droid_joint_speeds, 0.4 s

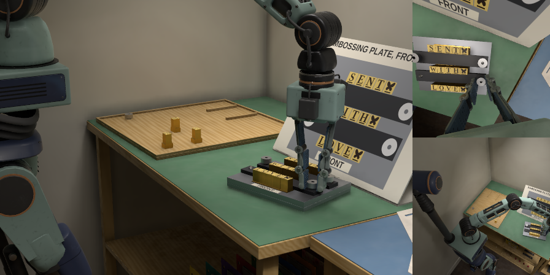R joints 35 66 -25 64 28 56 81, 452 -472 51, 0 1 -100, 59 -81 -1, 22. Torso joints 412. Base. Camera -291 -1476 498, 44 85 -28, 89 -46 -2

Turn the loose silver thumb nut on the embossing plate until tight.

[-0.11, 0.07, -0.25, -0.02, 0.28, 0.09, 1.27, 1.00, 0.000, 0.000, 0.000, 0.000]
